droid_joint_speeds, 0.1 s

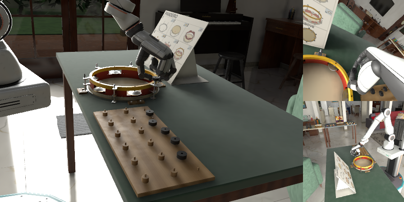R joints 11 13 130 -82 24 98, 558 -154 69, 0 0 -100, 71 -71 0, 8, tips 25 46 154, 25 86 156, 9 64 89, -14 61 79, -31 60 72. Torso joints 489. Base. Camera -146 -936 426, 61 69 -38, 76 -64 6

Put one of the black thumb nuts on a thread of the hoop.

[0.00, 0.04, 0.01, -0.13, -0.01, 0.14, 1.00, 0.000, 0.000, 0.000, 0.000, 0.000, 0.000, 0.000, 0.000, 0.000, 0.000, 0.000, 0.000, 0.000, 0.000, 0.000, 0.000, 0.000, 0.000, 0.00]
